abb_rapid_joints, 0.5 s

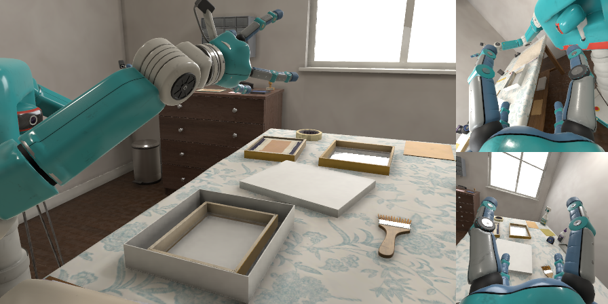R joints 24 73 9 96 -68 31 -91, 570 -448 343, 87 48 8, 45 -75 -48, 126, tips 0 -73 123, 72 0 123, 0 72 123, -72 0 123. L joints 43 36 -5 92 -46 95 -139, 405 171 223, -42 -91 -7, -91 41 10, 126, tips 0 73 123, 73 0 123, 0 -73 123, -73 0 123. Torso joints 394. Camera 284 -1045 361, 34 90 -28, 94 -35 -1
T_ROB_R: MoveAbsJ [23.9,72.9,8.9,96.4,-68.3,30.6,-91.1], vmax, fine, tool0;
T_ROB_R: g_MoveTo 126.1;
T_ROB_R: Set_thumb [0.0,-72.6,123.2];
T_ROB_R: Set_index [72.4,0.0,123.3];
T_ROB_R: Set_middle [0.0,72.4,123.3];
T_ROB_R: Set_ring [-72.4,0.0,123.3];
T_ROB_L: MoveAbsJ [42.7,36.3,-5.4,92.2,-46.3,95.1,-138.6], vmax, fine, tool0;
T_ROB_L: g_MoveTo 126.1;
T_ROB_L: Set_thumb [0.0,72.7,123.1];
T_ROB_L: Set_index [72.8,0.0,123.1];
T_ROB_L: Set_middle [0.0,-72.8,123.1];
T_ROB_L: Set_ring [-72.8,0.0,123.1];
Set_torso [394.0];

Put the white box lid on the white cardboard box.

T_ROB_R: MoveAbsJ [27.1,62.4,0.0,94.7,-73.2,14.2,-86.8], vmax, fine, tool0;
T_ROB_R: Set_middle [0.0,72.3,123.3];
T_ROB_R: Set_ring [-72.3,0.0,123.3];
T_ROB_L: MoveAbsJ [42.0,38.4,-3.4,90.5,-44.2,98.3,-139.2], vmax, fine, tool0;
